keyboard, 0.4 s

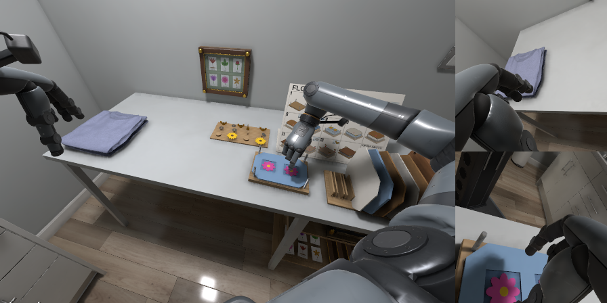R 246 459 441, 1 100 0, -71 1 -71, 42, tips 17 6 123, 27 86 125, 6 44 75, -13 40 66. L -317 198 272, 0 100 0, 37 0 -93, 96, tips 17 13 122, 29 -106 123, 6 -107 125, -18 -107 121. Base. Head -22 43. Camera 553, 0 69 73, 100 0 0

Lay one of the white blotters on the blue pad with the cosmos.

R> r3 x1 L> r1
